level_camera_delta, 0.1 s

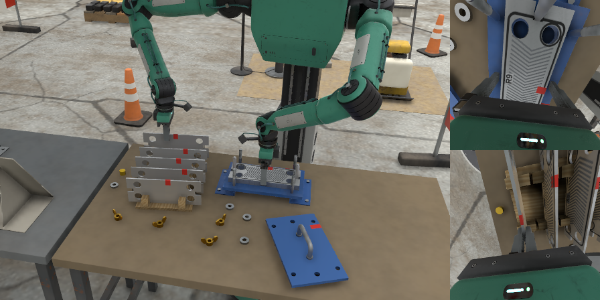R -217 906 1540, 0 100 -1, -7 -1 -100, 5. L 162 962 1382, 0 100 0, 18 0 98, 110. Base. Camera 1879, 1 53 85, 100 -1 0

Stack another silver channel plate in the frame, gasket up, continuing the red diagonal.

R501447498500501499495 L500500500500500500500 B500500500
